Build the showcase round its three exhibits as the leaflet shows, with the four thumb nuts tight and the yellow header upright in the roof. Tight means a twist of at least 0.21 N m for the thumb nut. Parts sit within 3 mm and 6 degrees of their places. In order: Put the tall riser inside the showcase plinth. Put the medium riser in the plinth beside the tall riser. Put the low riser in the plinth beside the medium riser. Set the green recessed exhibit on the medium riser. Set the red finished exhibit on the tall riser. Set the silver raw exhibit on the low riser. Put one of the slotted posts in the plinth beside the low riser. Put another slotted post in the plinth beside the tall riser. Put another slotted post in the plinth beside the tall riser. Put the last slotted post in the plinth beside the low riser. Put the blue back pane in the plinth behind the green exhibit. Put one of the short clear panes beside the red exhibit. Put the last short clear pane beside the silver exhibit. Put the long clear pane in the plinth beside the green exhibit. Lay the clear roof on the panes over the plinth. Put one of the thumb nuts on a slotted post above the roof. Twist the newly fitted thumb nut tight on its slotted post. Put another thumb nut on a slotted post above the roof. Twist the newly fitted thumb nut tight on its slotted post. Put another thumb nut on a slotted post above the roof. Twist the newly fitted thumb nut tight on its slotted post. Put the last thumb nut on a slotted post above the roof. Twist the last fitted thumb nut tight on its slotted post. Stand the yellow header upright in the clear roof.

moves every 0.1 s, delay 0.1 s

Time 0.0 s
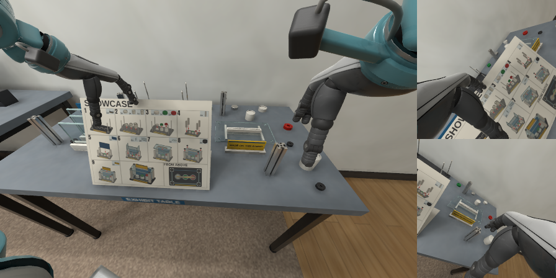C541 R543538295500600500536500593096t515488623i521606624m504606625e603500247 L441546330500600500464500407096t515512623i521394624m504394625e378540281 E521541

hold
R500498500 L500498500
R500492499e500499502 L500493499e501496501
R499485499e499495502 L500486499e501491501
R499480498501500500500e498489500 L499479498501500500500e503487502
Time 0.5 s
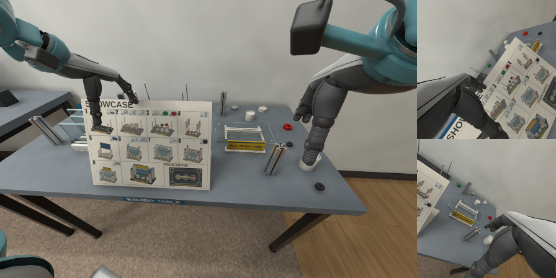C541 R544537296500600500536500593096t515488623i521606624m504606625e603502247 L441546331500600500464500407096t515512623i521394624m504394625e379541282 E521541

R499476498e497484497 L499475499e506486506
R500471500e496481496 L500471500e509485510
R500474500e496482497 L500473500e508484507
R500478500e497482496 L500477500e504482502
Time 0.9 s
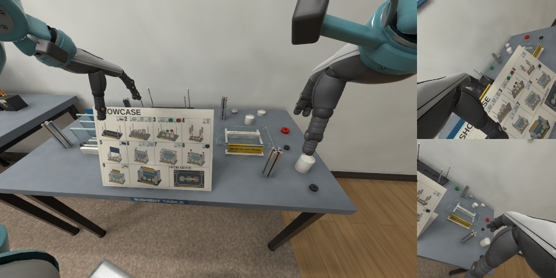C541 R545536299500600501536499593096t515488623i521606624m504606625e604505251 L442544334500600501464501407096t515512623i521394624m504394625e383545289 E521541

R500479500e497482496 L500479500e502481499
R500479500e497482496 L500479500e502480499
R500479500e497482496 L501479500e503481500
R501479500e497482496 L501479500e503481500
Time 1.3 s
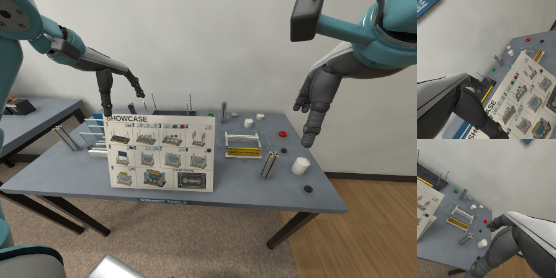C541 R547536303500600501536500593096t515488623i521606624m504606625e604507253 L444544338500600501464501407096t515512623i521394624m504394625e386546293 E521541

R501479500e497481496 L500479500e502481499
R500479501e497481496 L500479501e502480499
R500480501e497482497 L500480501e502481499
R500481501e498482497 L500480501e502481499
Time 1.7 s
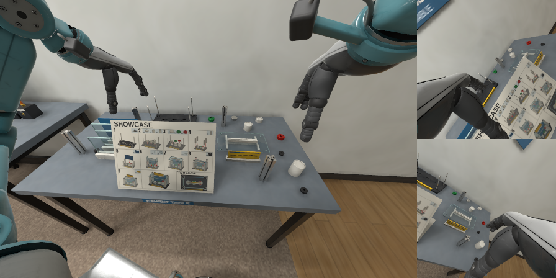C541 R548536307500600501536499593096t515488623i521606624m504606625e604508255 L445545342500600501464501407096t515512623i521394624m504394625e388547297 E521541

R501480501e498481497 L500480501e502480499
R501481501e498482497 L501482500e501480497
R500486501e499485498 L501486500499500500500e499481495
R500493501499500500500 L501493501
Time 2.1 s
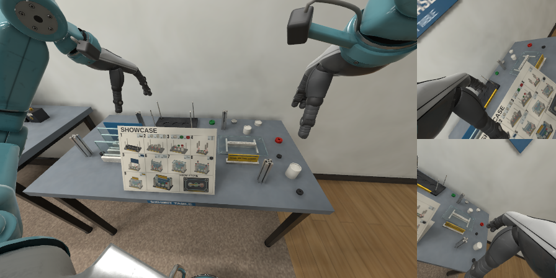C541 R549538311500600501536500593096t515488623i521606624m504606625e605510257 L447546345500600501464501407096t515512623i521394624m504394625e390549299 E521541

hold
hold
hold
hold
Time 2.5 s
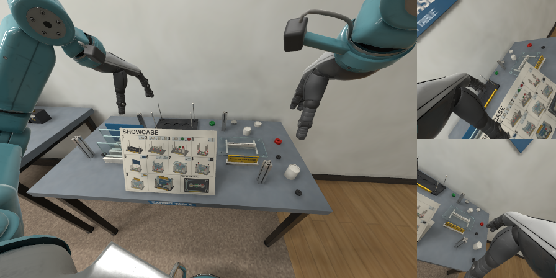C541 R550539311500600499536501593096t515488623i521606624m504606625e605511257 L447548346500600500464500407096t515512623i521394624m504394625e391548299 E521541

hold
E498501
E482505
E452512
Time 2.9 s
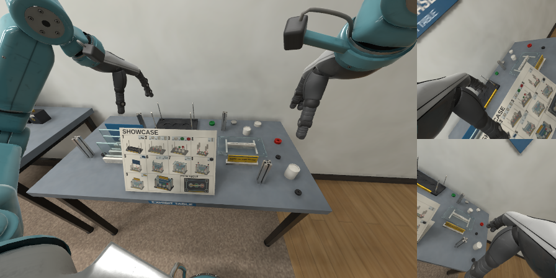C541 R549539312500600500535500594096t515488623i521606624m504606625e604510258 L446547346500600500465500406096t515512623i521394624m504394625e390548299 E521541

E418521
E392528
E382531
E390529
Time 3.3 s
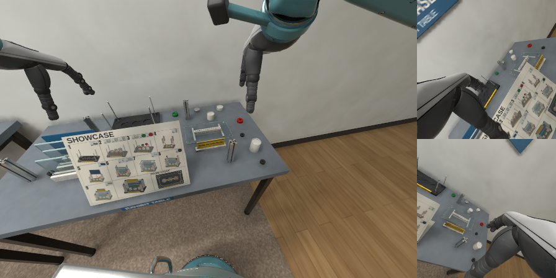C546 R517537323500600500501500600096t515488623i521606624m504606625e588508292 L409545321500600500499500400096t515512623i521394624m504394625e372546257 E501547

E415522
hold
hold
hold
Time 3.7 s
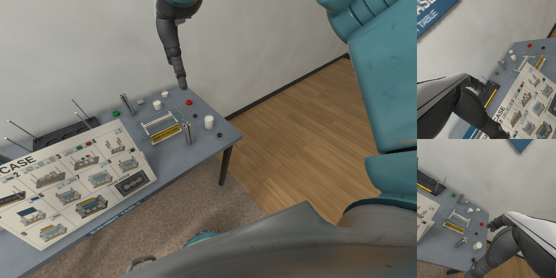C551 R484535324500600500467500594096t515488623i521606624m504606625e561506318 L383543284500600500533500406096t515512623i521394624m504394625e370544212 E481552

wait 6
Ri501500500m501500500
Ri502500500m502500500
hold
hold
hold
Ri501500500
hold
hold
R499501499499500501500
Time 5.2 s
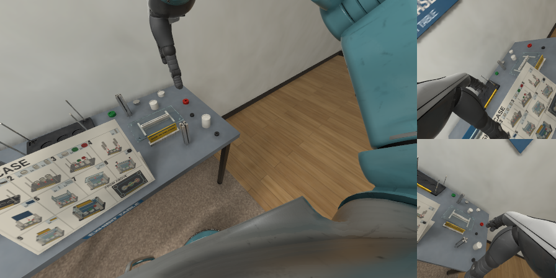C552 R483535324500600500466500594096t515488623i524605624m506606625e559506319 L382543283500600500535500406096t515512623i521394624m504394625e371544210 E480552

R498503496496501502500
R496506492493502504500e500501500
R494508488490504505500e501500500
R492510484486506506500e501500500
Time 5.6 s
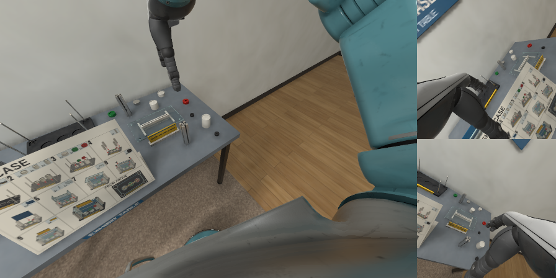C552 R481537321496600493467506594096t515488623i524605624m506606625e560507319 L382543283500600500535500406096t515512623i521394624m504394625e371544210 E480552

R490511479481507508500e501500500
R488511475477509509500e502502501
R487510472473512510500e501503501
R485508469469516510500e502503501
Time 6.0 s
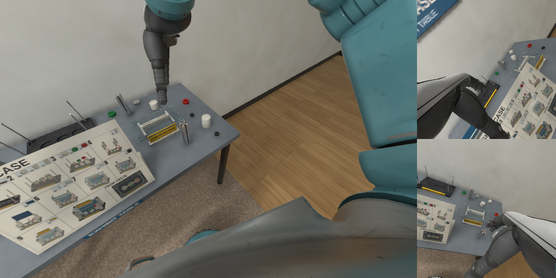C552 R477541313485594470475526593096t515488623i524605624m506606625e560507320 L382543283500600500534500406096t515512623i521394624m504394625e371544210 E480552

R483503467465519510500e502503501
R481496466460523509500e502502501
R478489468455526508500e502505502
R475481473451530506500e502505502
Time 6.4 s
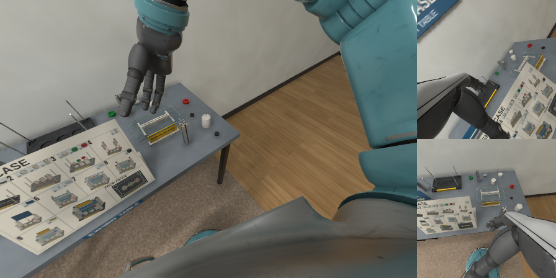C552 R469541297461567437492566574096t515488623i524605624m506606625e561508320 L382543283500600500534500406096t515512623i521394624m504394625e371544210 E480552

R473474481447533504500e503506502
R471468491444536501500e503503501
R471465502440538498500e504506502
R471464516436539495500e504506502
